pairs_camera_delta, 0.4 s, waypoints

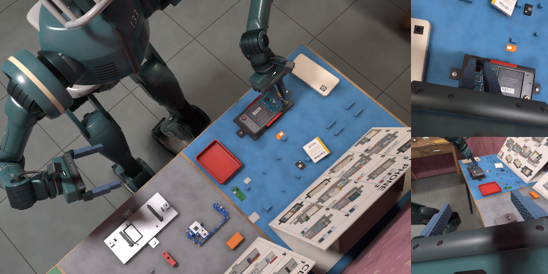R -245 72 1278, 87 -28 41, 47 72 -51, 110. L 222 -109 1494, 44 68 58, -72 65 -22, 15. Base. Camera 1400, -5 -37 -93

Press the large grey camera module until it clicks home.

R: position x=+0 y=+0 z=+0 | L: position x=+0 y=+0 z=+0 rotation rx=-0.1 ry=+0.0 rz=+0.0 grip=-15
